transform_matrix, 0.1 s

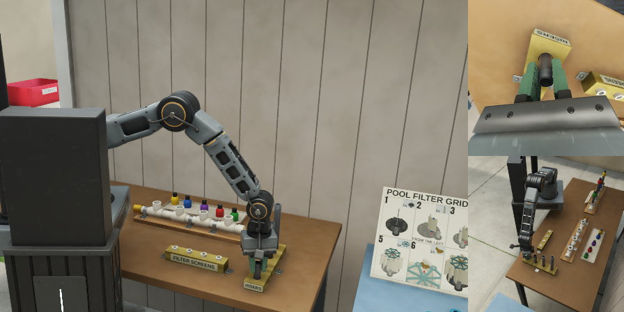R -64 -504 65, 0 0 -100, -10 99 0, 20. Base. Camera -1204 -368 774, 95 -5 -31, -4 -100 3
matrix: -0.995 -0.101 0.000 -0.064 -0.101 0.995 -0.004 -0.504 0.001 -0.004 -1.000 0.065; gripper: 0.020
base: 0.000 0.000 0.000

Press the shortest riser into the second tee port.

gripper: 0.000
